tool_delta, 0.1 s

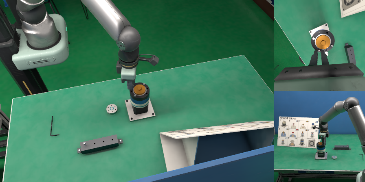R -35 680 555, -1 100 0, -7 0 -100, 12. Camera 827, -1 79 61, 100 2 0

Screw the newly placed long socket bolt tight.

R501501500500500483500
